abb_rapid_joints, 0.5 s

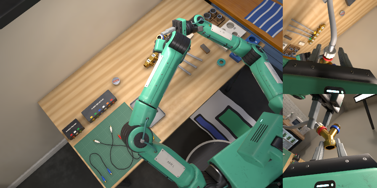R joints 75 24 -48 77 -25 47 -129, 687 -4 1338, -3 94 34, 48 -28 83, 33. L joints 132 19 -96 80 -80 93 -164, 633 56 1348, 48 6 -87, 61 70 38, 50. Torso joints 617. Camera 150 370 2332, 35 -12 -93, -57 -82 -11
T_ROB_R: MoveAbsJ [74.8,24.1,-48.1,77.2,-24.6,46.8,-129.4], vmax, fine, tool0;
T_ROB_R: g_MoveTo 33.2;
T_ROB_L: MoveAbsJ [131.6,18.7,-95.6,80.5,-79.6,93.4,-164.5], vmax, fine, tool0;
T_ROB_L: g_MoveTo 50.0;
Set_torso [617.0];

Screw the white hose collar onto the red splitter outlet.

T_ROB_R: MoveAbsJ [74.8,24.0,-47.9,77.4,-24.4,46.5,-129.3], vmax, fine, tool0;
T_ROB_R: g_MoveTo 0.0;
T_ROB_L: MoveAbsJ [111.1,25.1,-77.2,62.3,-39.4,92.7,-163.2], vmax, fine, tool0;
Set_torso [616.1];
